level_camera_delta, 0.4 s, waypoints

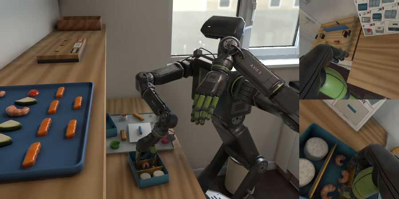R -18 705 920, -1 100 1, -97 0 -24, 26, tips 15 19 125, 15 75 126, 6 43 74, -10 40 67, -21 39 59. L 178 365 735, 1 100 0, 64 0 77, 96, tips 15 12 123, 21 -106 124, 4 -106 125, -13 -107 122, -28 -104 102. Base. Camera 740, 0 40 92, 100 0 0

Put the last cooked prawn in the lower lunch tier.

R500512500500500500499t500500500i500500500m500500500r500501500l500500500 L500500500500500500500 B500500500
